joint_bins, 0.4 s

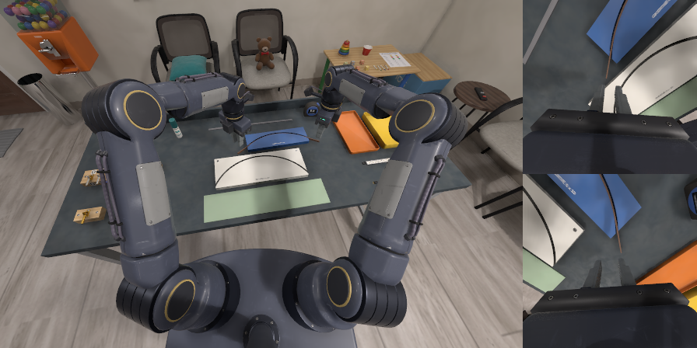R joints 7 49 15 61 -32 75 -48, 610 -238 90, -1 1 -100, 87 -49 -1, 30. L joints -15 47 3 73 -23 68 -14, 561 88 92, 0 0 -100, -66 -75 0, 18. Torso joints 507. Camera 45 -1 647, 55 0 -84, 0 -100 0

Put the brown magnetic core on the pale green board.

129 145 130 104 125 134 101 70 129 141 130 115 125 128 114 43 128
